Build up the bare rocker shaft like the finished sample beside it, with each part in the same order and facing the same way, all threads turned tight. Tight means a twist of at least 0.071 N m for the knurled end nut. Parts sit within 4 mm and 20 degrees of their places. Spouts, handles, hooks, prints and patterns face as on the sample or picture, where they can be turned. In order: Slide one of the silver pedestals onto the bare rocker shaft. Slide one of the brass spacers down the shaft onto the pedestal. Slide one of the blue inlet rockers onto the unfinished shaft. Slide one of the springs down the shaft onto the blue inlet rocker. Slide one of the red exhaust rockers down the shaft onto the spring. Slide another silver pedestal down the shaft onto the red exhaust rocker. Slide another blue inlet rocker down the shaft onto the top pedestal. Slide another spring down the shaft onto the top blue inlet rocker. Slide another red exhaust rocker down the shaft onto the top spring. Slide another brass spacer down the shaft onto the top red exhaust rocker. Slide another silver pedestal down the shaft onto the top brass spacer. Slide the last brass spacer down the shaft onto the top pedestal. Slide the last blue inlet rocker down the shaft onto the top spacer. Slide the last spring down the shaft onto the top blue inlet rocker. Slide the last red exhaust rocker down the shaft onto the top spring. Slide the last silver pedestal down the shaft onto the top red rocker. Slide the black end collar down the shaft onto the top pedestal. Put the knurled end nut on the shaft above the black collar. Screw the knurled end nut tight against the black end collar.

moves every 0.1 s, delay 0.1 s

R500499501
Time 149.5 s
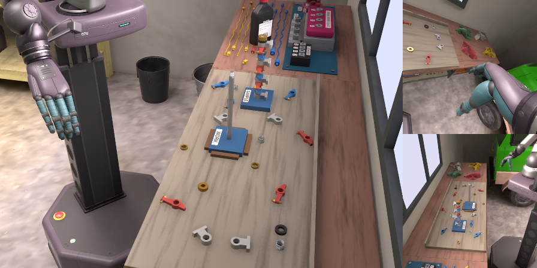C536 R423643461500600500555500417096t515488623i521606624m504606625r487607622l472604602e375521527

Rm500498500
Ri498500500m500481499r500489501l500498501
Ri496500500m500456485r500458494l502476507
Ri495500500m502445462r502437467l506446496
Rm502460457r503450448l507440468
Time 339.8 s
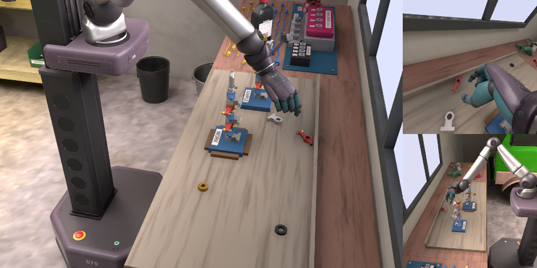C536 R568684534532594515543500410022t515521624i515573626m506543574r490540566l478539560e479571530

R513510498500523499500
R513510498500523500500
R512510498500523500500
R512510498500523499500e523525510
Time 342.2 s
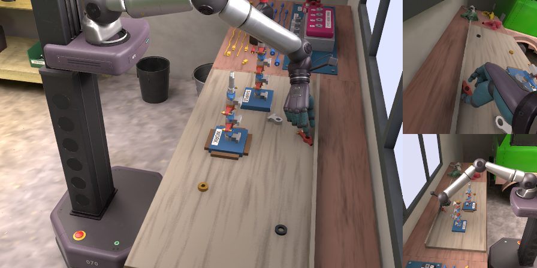C536 R582698530533593483456500410022t515521624i515573626m506543574r490540566l478539560e505601546

R494515493
R497516496t500505500i500494500
R499513499
R499509500t500505500i500494500
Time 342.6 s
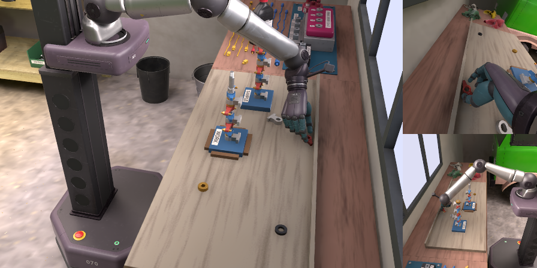C536 R581703528534593484457500410018t516523624i515570626m506543574r490540566l478539560e504603545

Ri500496499
Rt500508499i501491498m500500498r500500498l501500498
Rt499501500i499500500m500501500r500500501l501500500
Rt500501500i500499500r500500501
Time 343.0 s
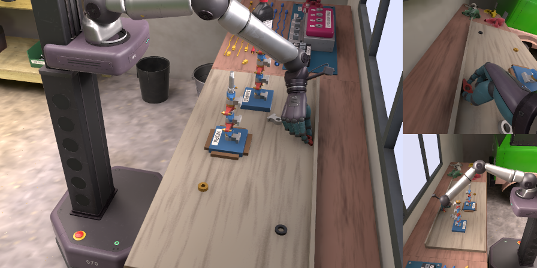C536 R581705528534592484457500410011t516528624i516564625m506543573r490540565l479539559e505605545

Rt500506498i500494498m500500499r500500499l500500499
Rt501512496i502487496m500500497r500500497l500500497
Rt501515496i502485496
Ri502486496m500500497r500500497l501500497
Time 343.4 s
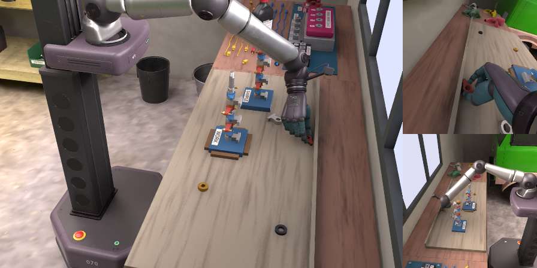C536 R581705528534593484457500410010t515529624i515564625m506544571r490540564l479539557e505605545

Rm500500497r500500497
Rt501512497i502489497m500500497r500500497l500500498
Rt501506498i501494498m500500497r500500497l500500498
Rm500500497l500500498
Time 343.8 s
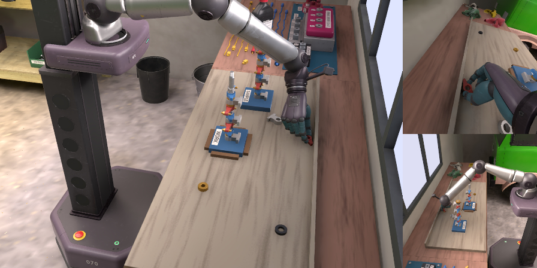C536 R581705528534593484457500410010t515529624i516563625m507544568r490540560l479540555e505605545

Rm500500497r500501498l500501498
R499495499500499500500t500507499m500500497
R498488499500498500500
R497479498500494500500i501494499m500501499r499501499l500501499
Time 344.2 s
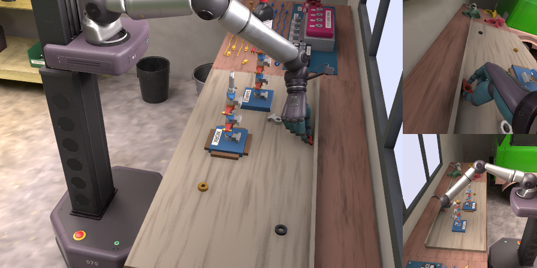C536 R581704528534593484458500409011t515528624i515563625m507544564r490541558l479540552e505604545

R494473497500487500500
R491472496500481500500t501508498i501493498r500501499
R489475495500477500500t501509497i501491497r500501499
R489480495500476500500t501511497i501489497
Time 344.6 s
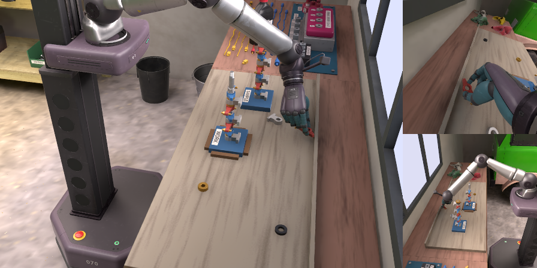C536 R579696527536593490473500404011t515529624i516564625m507545563r490542557l478541552e501595541

R489483495500476500500t502512497i502488497m500500499r500501499
R489485495500476500500t502514496i502486496l500500499
R489486496500477500500t502516496i503485495
R489487496500476500500i502485495
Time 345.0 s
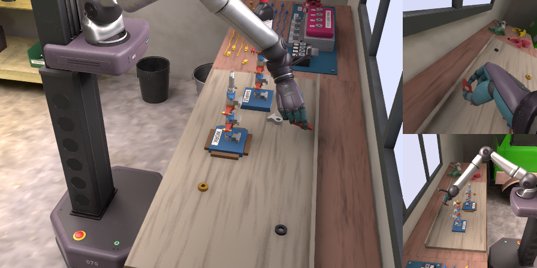C536 R576690526538593501502500400010t515529624i515563625m507545563r490542556l478541551e492584535

R489487496500476500500
R488486496500476500500
R488486497500476500500
R488485498500476500500e473485486
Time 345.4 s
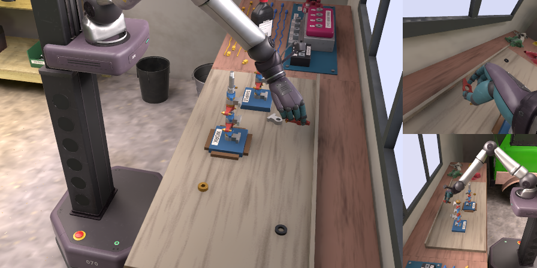C536 R572686525536593511531500405010t515529624i515563625m507545563r490543556l478541551e484576530

R487484498500477500500
R487482499500477500500
R486480499500476500500
R485478500501476500500
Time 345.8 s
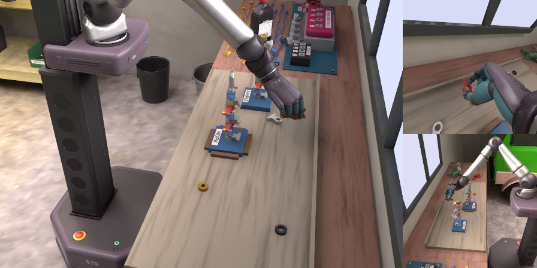C536 R568680525531593521557499418010t515529624i515563625m507545563r490543556l478541551e474570526

R484476501501476500500
R484473503500476500500
R483470503500476499500
R482465505500476499500
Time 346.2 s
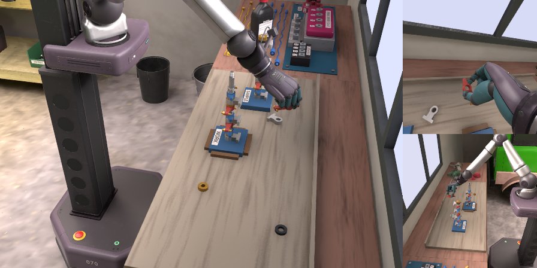C536 R562672525523593529579500438010t515529624i515563625m507545563r490543556l478541551e467562529

R480461506500476500500
R478457508500476500500
R476453509500476501500
R474450509501477501500
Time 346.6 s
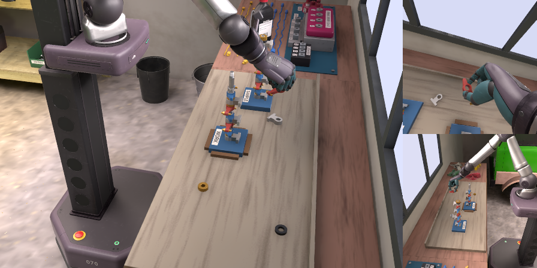C536 R555658528514593534593499464010t515529624i515563625m507545563r490543556l478541551e463551540

R473447509501477501500
R470451507501476500500
R467458503500476500500
R464471498500476500500
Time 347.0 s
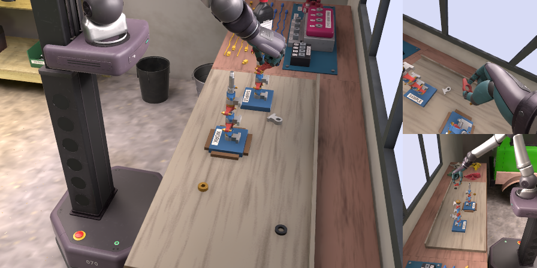C536 R545640530503593537600499492010t515529624i515563625m507545563r490543556l478541551e454544547

R462485493500476500500
R461499489501476500500
R460509486501476500500
R464514486501479500500
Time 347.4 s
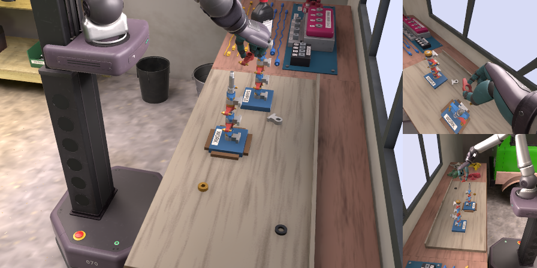C536 R531636528493593536598499521010t516529624i515563625m507545563r490543556l478541551e449543546

R471515488500484500500
R480512492500490500500
R489506497500495501500
R496502500
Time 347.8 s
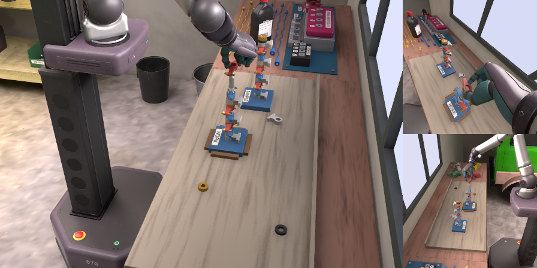C536 R522641523486593535592499539010t515529624i515563625m507545563r490543556l478541551e448546540

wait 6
R499499501
hold
hold
R499504500500499500500
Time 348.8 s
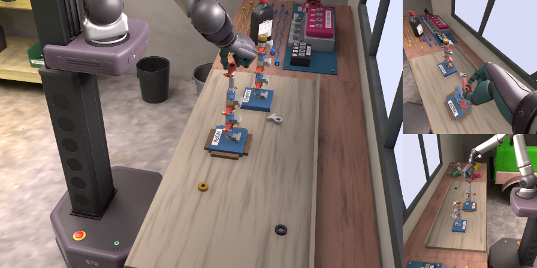C536 R521641524485593535592500539010t515529624i515563625m507545563r490543556l478541551e449546539

R499508500
R499512500500498500500
R499513501
R499516501
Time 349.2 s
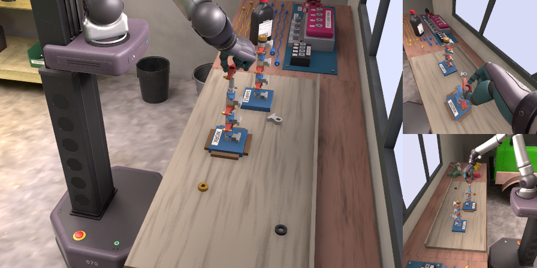C536 R521644523485593535591500540010t515529624i515563625m507545563r490543556l478541551e449547538

R499518501499499499500
R499518501
R499516501500499500500
R499514501500499500500
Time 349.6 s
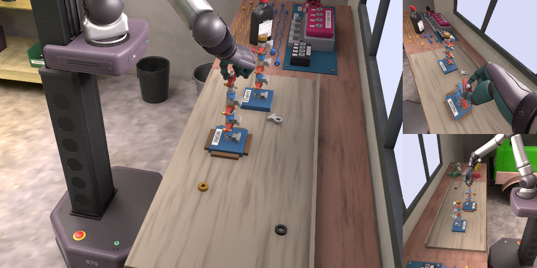C536 R521650524485593534591500542010t515529624i515563625m507545563r490543556l478541551e451549535

R499511500500499500500
R499509501
R499506500
hold
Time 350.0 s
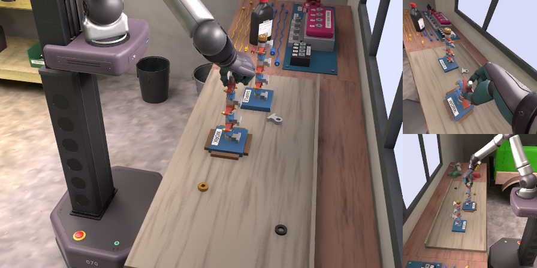C536 R521655524484593534590500543010t515529624i515563625m507545563r490543556l478541551e452551533

Rt501515495
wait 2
R499500501t500508498i501492498
R499501501t500500501i500499500
Rt500498500i500502500
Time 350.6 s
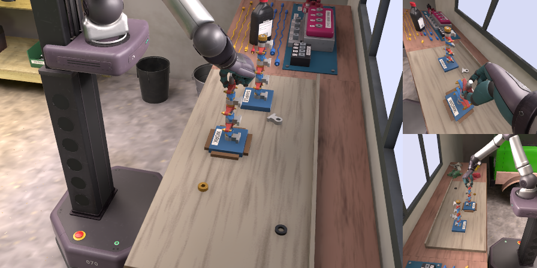C536 R521655524484593534590500543010t516529624i515564625m507545563r490543556l478541551e453552532

Rt500496500i500504500
Rt500494500i500506500m500500502r500499502l500499501
Ri500506500m500499507r500499504l501498505
Rm500498508l500499504
